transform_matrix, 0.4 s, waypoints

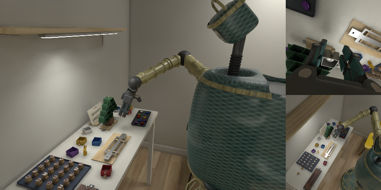R 666 -217 155, 31 6 -95, -20 98 0, 47. Base. Camera 107 846 722, 35 -87 -34, -92 -38 3
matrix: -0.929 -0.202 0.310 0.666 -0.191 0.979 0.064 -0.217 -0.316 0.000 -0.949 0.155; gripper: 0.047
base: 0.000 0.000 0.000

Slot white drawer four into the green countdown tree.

matrix: -0.945 -0.099 0.313 0.690 -0.094 0.995 0.031 -0.216 -0.314 0.000 -0.949 0.141; gripper: 0.043
